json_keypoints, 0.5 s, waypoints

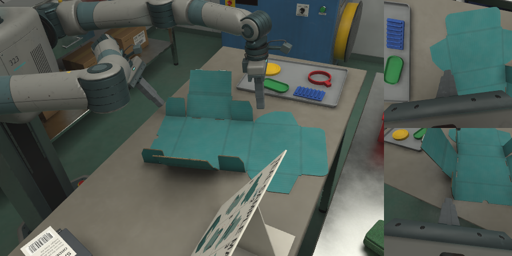R 486 121 893, 54 7 -84, 0 -100 -9, 0. L 837 117 916, 9 -6 -99, 0 -100 6, 0. Base. Camera 910 -791 1580, -25 73 -64, 96 25 -10
{"right": {"points": [421.3, 111.9, 993.5, 486.3, 130.6, 894.0, 486.4, 110.7, 892.3]}, "left": {"points": [826.4, 123.8, 1035.1, 836.8, 107.1, 916.3, 836.7, 127.1, 915.1]}, "base": [0.0, 0.0, 0.000]}

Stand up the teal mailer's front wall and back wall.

{"right": {"points": [420.4, 111.4, 992.0, 485.5, 130.5, 892.5, 485.6, 110.4, 890.8]}, "left": {"points": [826.3, 123.7, 1017.6, 838.7, 107.6, 898.9, 838.6, 127.5, 897.9]}, "base": [0.1, 0.0, 0.000]}
